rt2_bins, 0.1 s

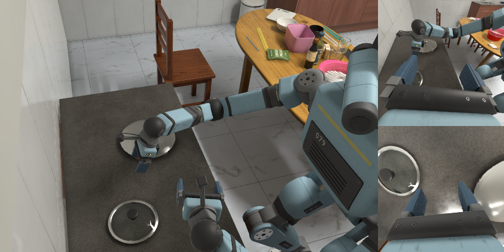R 728 -281 130, 36 0 -93, 0 -100 0, 70. L 612 44 342, -21 -95 -21, -96 25 -13, 94. Camera 842 612 1141, -24 -69 -68, -96 29 4

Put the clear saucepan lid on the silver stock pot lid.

0 134 146 127 128 127 133 65 128 128 128 128 128 128 0
